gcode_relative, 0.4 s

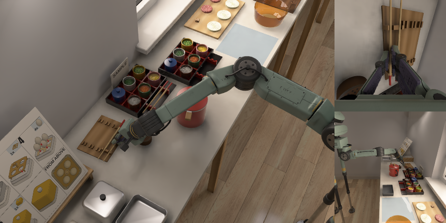R 918 299 28, 58 7 -81, 80 9 59, 5. Base. Camera 335 884 1247, 32 -52 -79, -84 -54 1

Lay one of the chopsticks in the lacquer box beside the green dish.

G91 G1 X0.3 Y-0.6 Z12.2 A0.0 B0.0 C0.0 S0.3
